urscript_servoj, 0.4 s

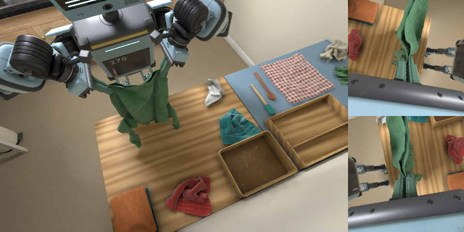R joints 135 34 -73 86 123 -93 -25, 481 -96 1268, 0 50 -86, 100 -1 0, 3. L joints 131 32 -66 84 119 -97 -25, 484 98 1266, -1 -50 -87, -100 0 1, 3. Torso joints 435. Base. Camera 888 6 1704, -45 13 -88, 37 93 -5
servoj([2.3600, 0.5861, -1.2658, 1.4937, 2.1430, -1.6230, -0.4398]) # right
rq_move(248) # right
servoj([2.2849, 0.5570, -1.1559, 1.4727, 2.0792, -1.6953, -0.4296]) # left
rq_move(248) # left
set_torso([0.435])
set_base([0.000, 0.000, 0.0000])

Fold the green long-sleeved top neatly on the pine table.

rq_move(242) # right
rq_move(242) # left
